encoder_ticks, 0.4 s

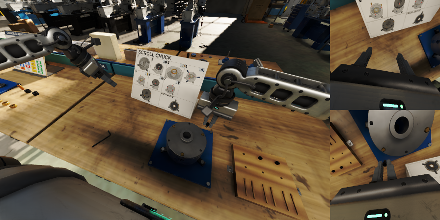R joints 83 24 -86 100 -96 93 -93, 416 -53 140, 0 -1 -100, 20 98 -1, 12. L joints 101 84 -99 96 -75 65 -29, 468 415 209, 40 -30 -86, -61 -80 0, 70. Torso joints 480. Base. Head 19 47. Camera 116 26 492, 65 22 -73, 32 -95 0
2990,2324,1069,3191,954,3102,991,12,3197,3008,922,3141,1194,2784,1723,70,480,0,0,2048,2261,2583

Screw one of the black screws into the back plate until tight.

3001,2187,1059,3076,955,3094,776,0,3196,3007,922,3141,1195,2784,1723,70,480,0,0,2048,2261,2581
